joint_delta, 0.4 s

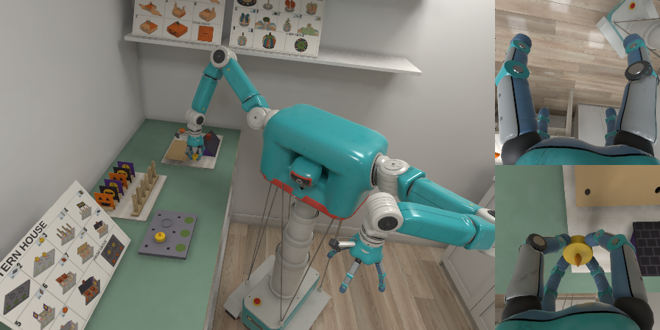R joints 26 130 -86 126 -77 27 7, 133 -578 60, 1 0 -100, -98 19 0, 31, tips 0 -21 123, 21 0 123, 0 23 123, -23 0 123. L joints 79 83 -58 118 -74 97 -35, 384 327 265, 0 0 -100, 0 -100 0, 126, tips 0 73 123, 73 0 123, 0 -73 123, -73 0 123. Torso joints 458. Base. Camera 996 383 934, -66 -48 -58, -64 76 10

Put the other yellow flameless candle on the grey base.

R534386652421477662615485t500511495i484500493m500483493r516500493 L500500500500500500500500 B500500500
